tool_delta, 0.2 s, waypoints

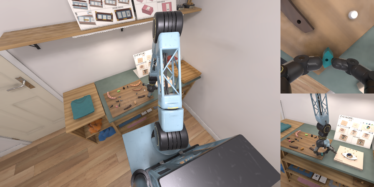R 119 879 634, 0 100 0, 36 0 93, 16, tips 0 -21 158, 30 124 157, 0 18 160, -30 124 157. Camera 904, 0 81 59, 100 0 0

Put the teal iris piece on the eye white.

R500501500500500500484t500504500i500500500m500495500r500500500
